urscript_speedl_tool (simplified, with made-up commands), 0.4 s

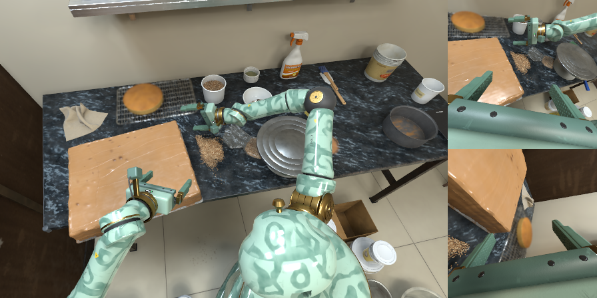R -123 731 612, -93 33 17, -32 -94 6, 110. L -146 604 279, 24 58 78, 97 -7 -25, 110. Camera 1779, 2 84 54, 100 -2 0

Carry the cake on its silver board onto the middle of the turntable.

right: speedl(in_tool([0.081, -0.034, -0.020, -0.13, 0.14, 0.09]), a=5)
right: rq_move(0)
left: speedl(in_tool([0.000, 0.000, 0.000, 0.00, 0.00, 0.00]), a=5)
left: rq_move(0)
